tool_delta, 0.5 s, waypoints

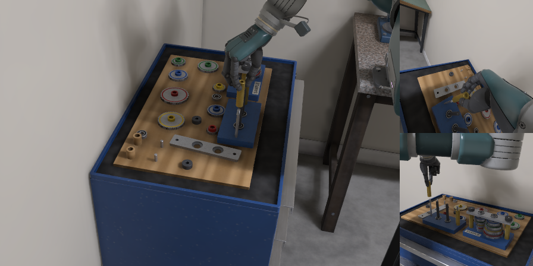R 122 634 990, 0 100 -1, -93 0 -38, 10, tips 16 33 125, 24 57 126, 6 59 126, -10 43 57, -22 41 52. Base. Camera 831, 2 62 78, 100 -3 0

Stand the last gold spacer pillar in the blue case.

R499500523500500500490t500508497i499496499m499495498r500500500l500500500 B500500500
